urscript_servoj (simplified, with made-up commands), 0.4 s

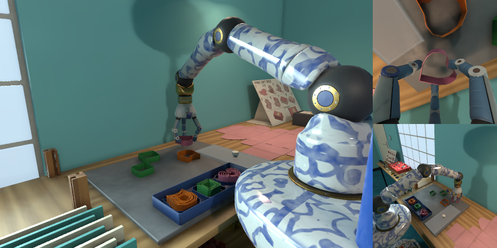R joints 6 59 -6 60 5 61 -44, 663 -90 64, 1 -1 -100, 84 54 0, 56, tips 0 -36 146, 32 18 146, -32 18 146. Torso joints 515. Base. Camera -122 499 354, 78 -59 -23, -61 -79 -3
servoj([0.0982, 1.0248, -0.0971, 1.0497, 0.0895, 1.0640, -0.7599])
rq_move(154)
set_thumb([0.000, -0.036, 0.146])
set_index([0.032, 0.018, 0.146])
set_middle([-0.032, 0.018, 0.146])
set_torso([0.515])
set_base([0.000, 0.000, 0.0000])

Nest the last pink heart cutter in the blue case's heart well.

servoj([-0.0022, 0.7188, -0.1928, 1.5858, 0.1692, 0.8519, -0.3793])
rq_move(180)
set_thumb([0.000, -0.029, 0.144])
set_index([0.023, 0.013, 0.144])
set_middle([-0.023, 0.014, 0.143])
